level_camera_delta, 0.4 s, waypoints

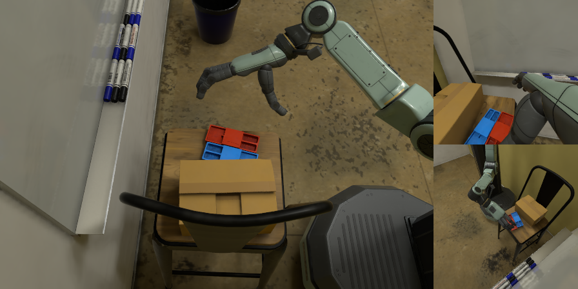R 72 667 460, -17 80 -57, -98 -10 16, 115, tips 19 -43 126, 27 155 126, 5 156 127, -16 156 122. Camera 1438, 2 88 48, 100 -2 0

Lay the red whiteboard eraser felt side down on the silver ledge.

R500550499500500500500t500500500i500500500m500500500r500500500
